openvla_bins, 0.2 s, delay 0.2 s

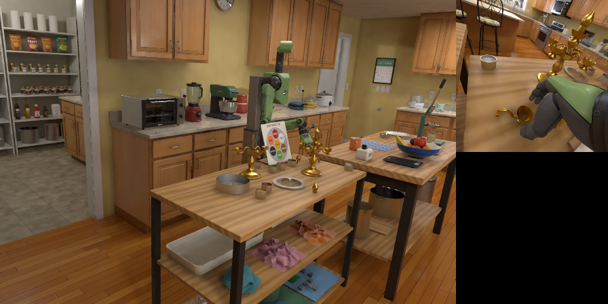R 567 7 2279, 17 95 26, 3 26 -96, 58, tips 15 10 124, 23 83 125, 6 83 125, -10 40 66. Base. Camera 640, 5 -96 -26

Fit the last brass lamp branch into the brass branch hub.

128 136 130 128 125 126 155 128 128 128 128 128 128 128 128 128 128 128 128 128 128 128
